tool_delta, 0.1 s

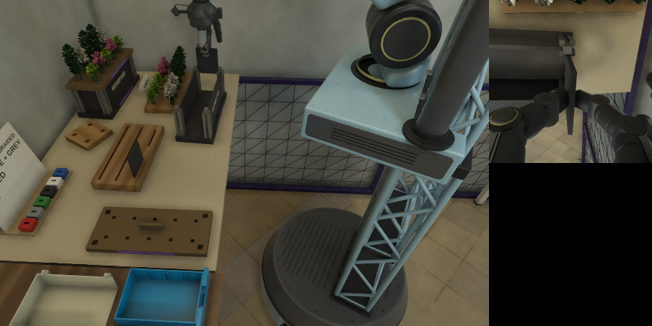R -134 524 1107, 1 100 9, 12 -9 99, 0, tips 0 -12 175, 30 95 177, 0 10 178, -30 94 177. Base. Camera 1521, 0 70 71, 100 0 0

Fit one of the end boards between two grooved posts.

R500498526t500517491i500500500m500471484r500500500 B500500500
